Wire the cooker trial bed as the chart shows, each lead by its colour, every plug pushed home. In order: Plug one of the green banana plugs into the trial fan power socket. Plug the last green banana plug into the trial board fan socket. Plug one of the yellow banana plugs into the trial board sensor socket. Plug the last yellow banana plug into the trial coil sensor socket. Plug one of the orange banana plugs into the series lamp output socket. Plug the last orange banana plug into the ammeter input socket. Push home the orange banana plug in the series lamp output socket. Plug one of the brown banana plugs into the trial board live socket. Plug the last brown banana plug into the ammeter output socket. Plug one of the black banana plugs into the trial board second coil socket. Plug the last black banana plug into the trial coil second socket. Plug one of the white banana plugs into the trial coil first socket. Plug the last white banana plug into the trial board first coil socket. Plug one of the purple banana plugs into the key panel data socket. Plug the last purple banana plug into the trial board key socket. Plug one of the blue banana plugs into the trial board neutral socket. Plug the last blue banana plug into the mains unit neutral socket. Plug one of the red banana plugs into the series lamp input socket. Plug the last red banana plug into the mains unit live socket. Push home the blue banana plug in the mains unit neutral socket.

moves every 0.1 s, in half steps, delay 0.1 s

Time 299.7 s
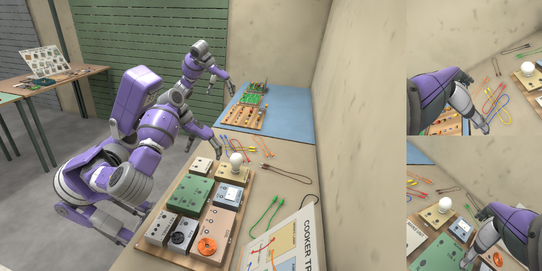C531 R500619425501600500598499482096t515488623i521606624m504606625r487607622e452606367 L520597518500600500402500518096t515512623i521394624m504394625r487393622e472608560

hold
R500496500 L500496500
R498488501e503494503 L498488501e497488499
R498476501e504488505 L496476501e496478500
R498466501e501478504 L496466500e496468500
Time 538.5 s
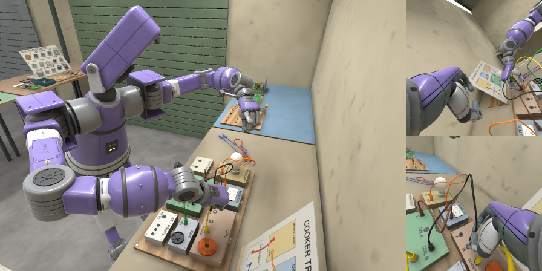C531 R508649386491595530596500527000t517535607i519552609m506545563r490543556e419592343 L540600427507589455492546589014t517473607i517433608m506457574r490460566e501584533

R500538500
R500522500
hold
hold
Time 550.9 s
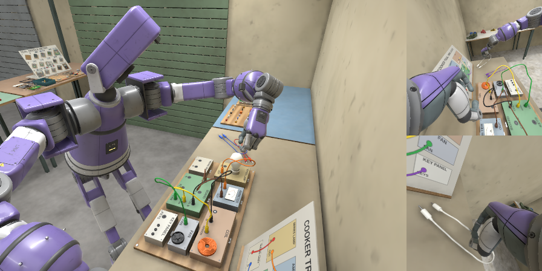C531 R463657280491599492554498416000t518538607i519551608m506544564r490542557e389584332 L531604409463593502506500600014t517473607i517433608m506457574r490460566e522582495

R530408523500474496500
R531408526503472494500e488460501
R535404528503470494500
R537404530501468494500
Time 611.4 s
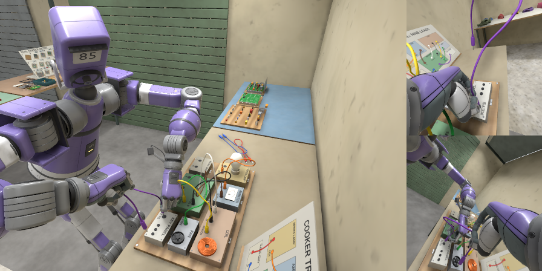C531 R451605357525591534545458579000t518539607i520552608m507545563r490543557e359584322 L466654390471595492474500596000t517464607i519447609m507456563r490457556e486595490

hold
L502502501494500501500
L503504502490500500500
L503506502491500498500
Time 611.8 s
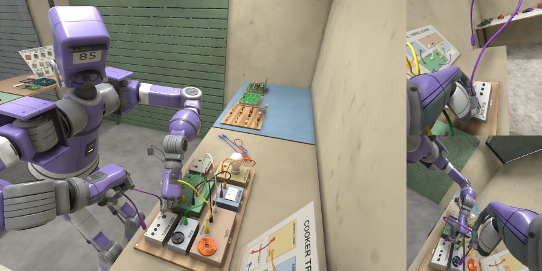C531 R451605357525591534545458579000t518539607i520552608m507545563r490543557e359584322 L466654390471595491474501596000t517464607i519447609m507456563r490457556e486595491

L503506500
L501506498
L500508500
L499508502
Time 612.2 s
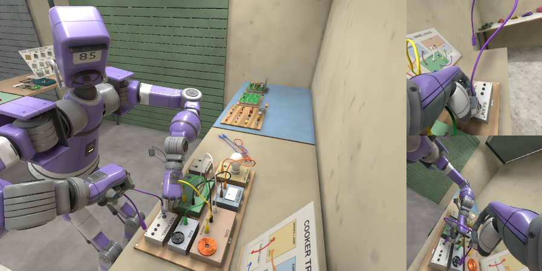C531 R451605357525591534545458579000t518539607i520552608m507545563r490543557e359584322 L467655390472595487474505596000t517464607i519447609m507456563r490457556e486597492

L500506500
hold
hold
hold
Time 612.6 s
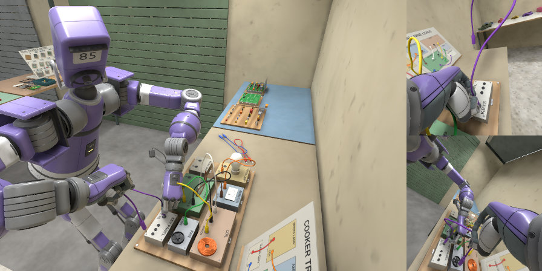C531 R451605357525591534545458579000t518539607i520552608m507545563r490543557e359584322 L467656390472595487474505596000t517464606i519447609m507456563r490457556e486598492

L500508500
L500516500
L499522502
L498522503
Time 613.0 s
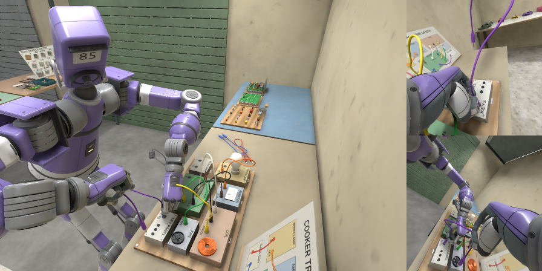C531 R451605357525591534545458579000t518539607i520552608m507545563r490543557e359584322 L466658390472595487474505596000t517464606i519447608m507456563r490457556e486599492

L496526505
L496530505
L493532505
L492536507
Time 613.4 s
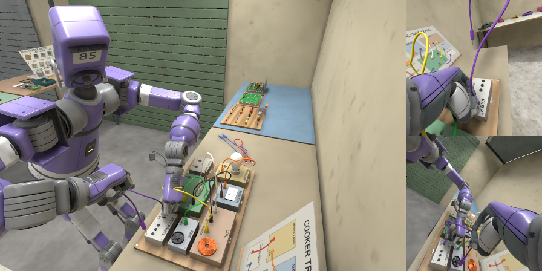C531 R451605357525591534545458579000t518539607i520552608m507545563r490543557e359584322 L466660390472595486474506596000t518464605i519447608m507456563r490457556e486601492

hold
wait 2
L495532506
L496520505
L498508503
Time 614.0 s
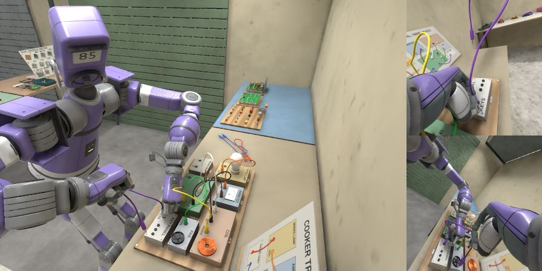C531 R451605357525591534545458579000t518539607i520552608m507545563r490543557e359584322 L466660390472595486474507596000t518464604i520446607m507456563r490457556e485601493

L497500500
L498494499e502488497
hold
L498496499
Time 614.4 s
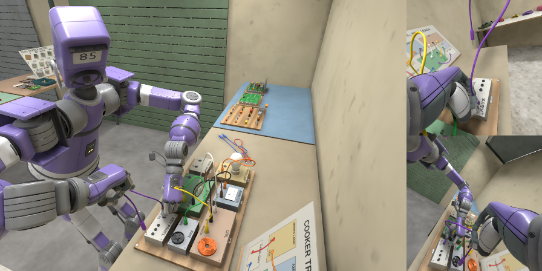C531 R451605357525591534546458579000t518539607i520552608m507545563r490543557e359584322 L466659390472595488474505596000t517463606i519447609m507456563r490457556e486600492

hold
hold
L499502502t501491496i501509494m500500501r500500501
L499504502t501498498i500500496m500501505r500501504
Lt500507500i498490499m500501506r500503507
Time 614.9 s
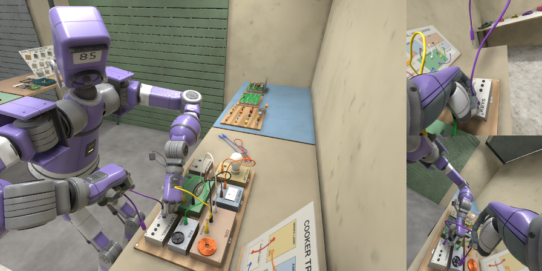C531 R451605357525591534545458579000t518539607i520552608m507545563r490543557e359584322 L467659390472595487474505596000t517463606i522447609m507456563r490457556e486599492

R499500502500498500500 L500500500t500510502i496486500m500502508r500501506
R497496510500496500500 L513484503t500511503i497487501m499500506r500501506
R497494520498494499500 L525468504t500505500i498494500m499499505r500500504
R495490532496490499500 L523456503
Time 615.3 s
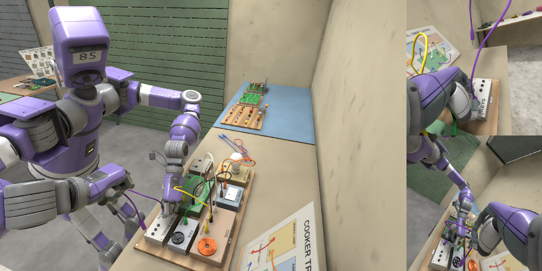C531 R451604358524591535544458579000t518539607i520552608m507545563r490543557e360584322 L468657390472595487474505596013t517473608i518433608m506457572r490459564e486597493

R493488541496488499500 L514446498
R493484548494486498500 L509434495
R492482555494484498500 L508422493e504452498
R493482563494480498500 L507408498e502444504
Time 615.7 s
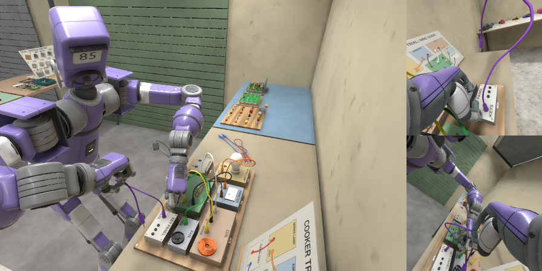C531 R450602366522592533537460584000t518539607i520552608m507545563r490543557e362584322 L471647390472595487474505596014t518473606i517433608m506456574r490459566e487592493

R494482572492476497500 L503400502e499444507
R499480578491476495500 L504400508e497448513
R506480583490474497500 L510400516500498503500
R513482584490474497500 L526418541502488504500
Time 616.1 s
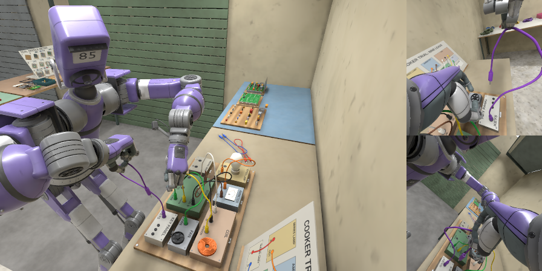C531 R448598381519593531522465591000t518539607i520552608m507545563r490543557e371582321 L472626390472595487473505596014t518473606i517433608m506456574r490459566e487580495

R518488580492474497500 L541446568502480507500
R521490573492476497500 L537476588501478508500
R524490567492478497500e583480517 L530498598501478508500e474502597
R524494557492480497500e571476520 L515512591502482507500e471502589
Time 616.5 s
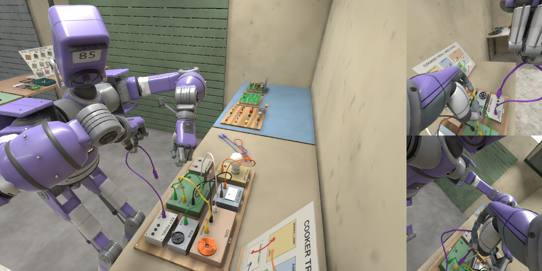C531 R452595398516595527503472596000t518539607i520552608m507545563r490543557e390580322 L479613403470594484462503592014t518473606i517433608m506456574r490459566e484576508

R521496547495484496500e564482522 L505516575502486504500
R519496540497486498500e551492522 L500516558500490503500
R515498532497490498500 L499514543502494504500
R513498526497492498500 L499508524
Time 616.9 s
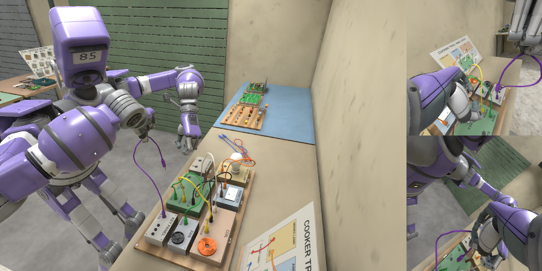C531 R457594409514596525490476597000t518539607i520552608m507545563r490543557e404576327 L481616420468593481451501587014t518473606i517433608m506456574r490459566e478577525

R509500517498494499500 L499504507
R505498509
hold
R500500500
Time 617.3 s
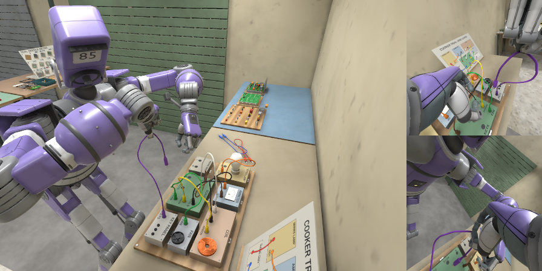C531 R459594413514596524485478596000t518539607i520552608m507545563r490543557e410575329 L481617423467593481450500587014t517473606i517433608m506456574r490459566e477578528

hold
hold
hold
hold
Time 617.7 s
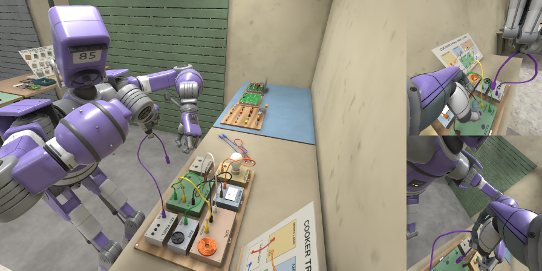C531 R459594413514596524485478596000t518539607i520552608m507545563r490543557e410575329 L481617423467593482450500587014t517473606i517433608m506456574r490459566e477578528

hold
hold
hold
hold
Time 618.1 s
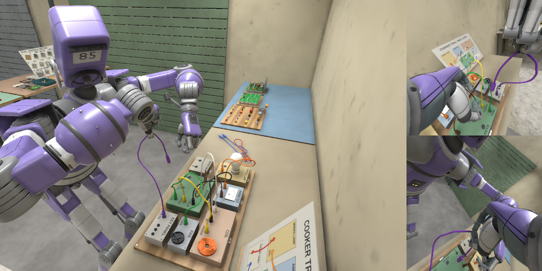C531 R459594413514596524485478596000t518539607i520552608m507545563r490543557e410575329 L481617423467593482450500587014t517473606i517433608m506456574r490459566e477578528

L496498492501506496500
L491498483503512490500
L486496476504516488500
L484494472504520485500
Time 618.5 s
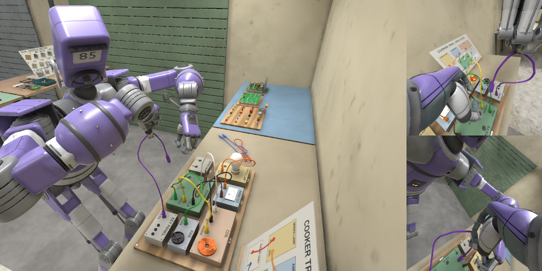C531 R459594413514596524485478596000t518539607i520552608m507545563r490543557e410575329 L480617421471594485456501590014t517473606i517433608m506456574r490459566e479577524

L484494469504522485500
L482494471506520487500
L474498475503516490500
L469502478502512491500
